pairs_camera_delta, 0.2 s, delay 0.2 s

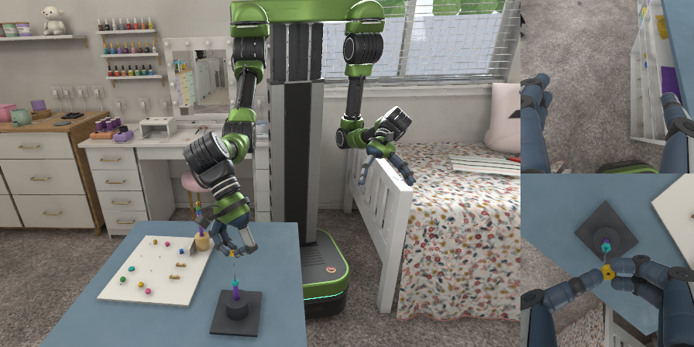R -60 183 684, 1 93 36, -74 -24 63, 7, tips 0 -13 129, 12 12 131, -12 11 131. L 393 21 946, -1 90 -44, -100 1 5, 126, tips 0 75 145, 12 -74 147, -12 -74 147. Camera 1333, -3 -91 -40

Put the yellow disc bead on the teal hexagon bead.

R: position x=+1 y=+14 z=-1 rotation rx=-1.7 ry=+0.8 rz=-1.7 grip=-3 thumb thumb_x=+0 thumb_y=+1 thumb_z=+0 index index_x=+0 index_y=-2 index_z=-1 middle middle_x=+0 middle_y=-1 middle_z=-1 | L: position x=+0 y=+0 z=+0
